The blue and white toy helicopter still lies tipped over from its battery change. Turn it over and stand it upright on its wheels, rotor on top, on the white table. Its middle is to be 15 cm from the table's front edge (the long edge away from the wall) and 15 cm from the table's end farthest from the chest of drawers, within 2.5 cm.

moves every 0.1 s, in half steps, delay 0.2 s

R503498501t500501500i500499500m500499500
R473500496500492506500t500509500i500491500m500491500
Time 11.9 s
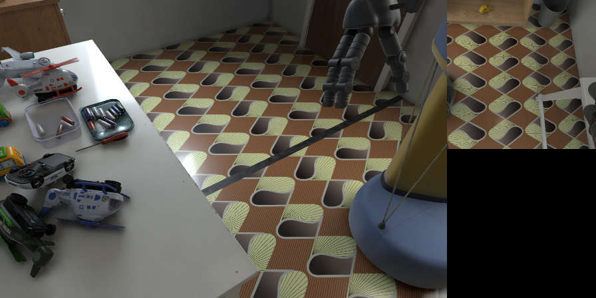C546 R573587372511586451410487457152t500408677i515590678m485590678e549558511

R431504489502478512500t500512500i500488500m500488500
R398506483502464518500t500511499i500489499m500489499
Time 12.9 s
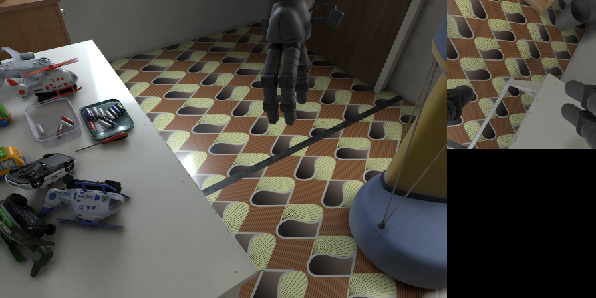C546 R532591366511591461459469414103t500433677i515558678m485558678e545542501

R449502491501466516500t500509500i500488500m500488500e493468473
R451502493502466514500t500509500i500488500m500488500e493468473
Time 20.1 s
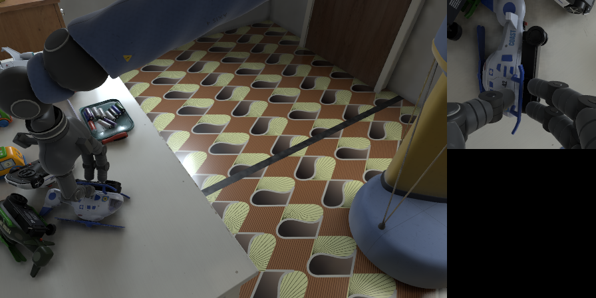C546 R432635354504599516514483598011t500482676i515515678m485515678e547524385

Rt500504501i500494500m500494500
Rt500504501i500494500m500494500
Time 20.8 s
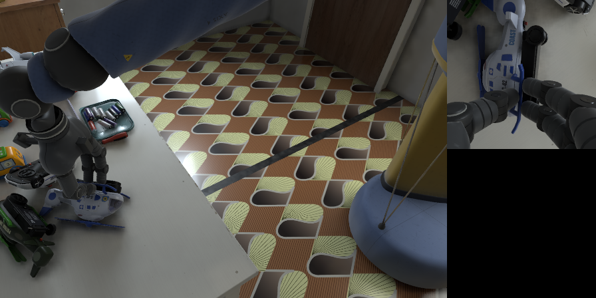C546 R432636354504599516514483598000t500486676i515509678m485509678e547525385

R504490501i500486494
R507488502m500486494
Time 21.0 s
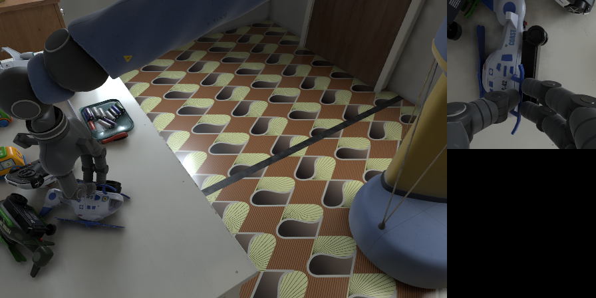C546 R432636354504599516514483598000t500488676i515509678m485508678e547524385

R518486505
R532482507
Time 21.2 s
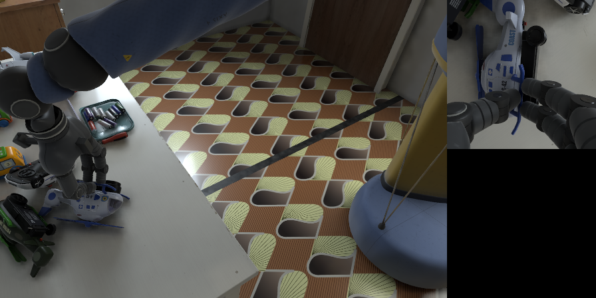C546 R432635354504599516514483598000t500488676i515509678m485508678e547524385

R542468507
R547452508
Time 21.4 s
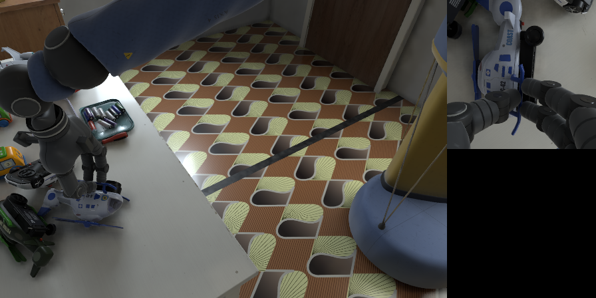C546 R434634354504599516514483598000t500488676i515508678m485508678e549519385

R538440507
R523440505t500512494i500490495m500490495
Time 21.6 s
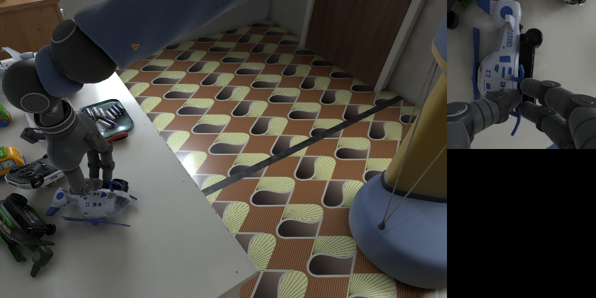C546 R437632355504599516514484598000t500488676i515508678m485508677e550515385

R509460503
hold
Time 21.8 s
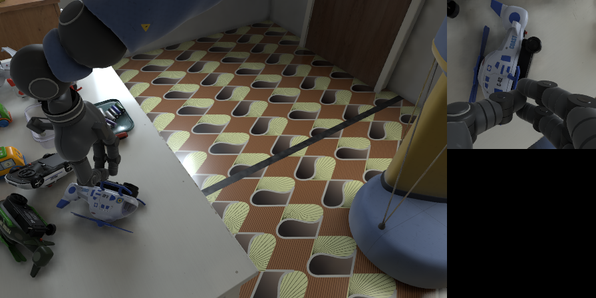C546 R442625356503599516514484598000t500494673i515504676m485504676e554504385

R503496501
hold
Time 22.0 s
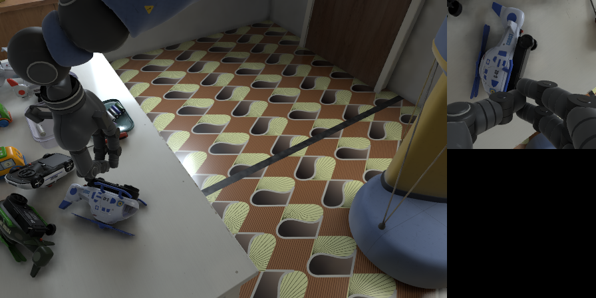C546 R442622356504599516514484598000t500494673i515504676m485504676e555503385

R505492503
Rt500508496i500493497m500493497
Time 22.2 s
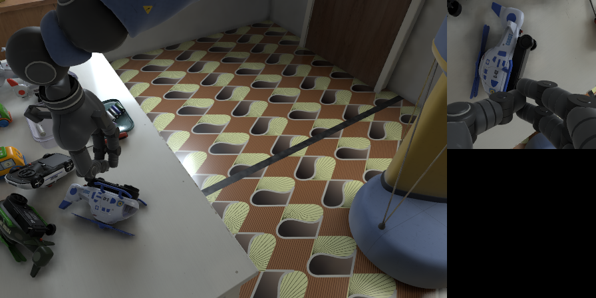C546 R442622356504599516514484598000t500494673i515504676m485504676e554503385

R503484495500506500500t500505498i500495498m500495498
R498464482498518501500t500497500i500504500m500504500
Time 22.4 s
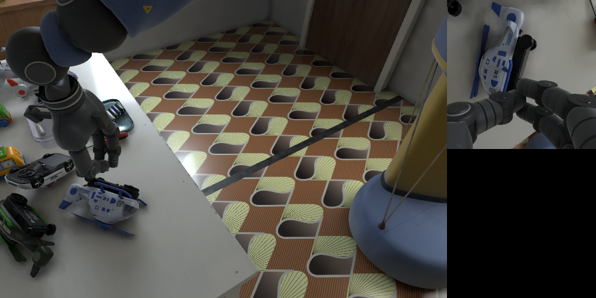C546 R442622356504599516514483598000t500494673i515504676m485504676e555503385

R498464473498528501500t500487502i500514502m500514502
R500492475498528501500t500484502i500517502m500517502
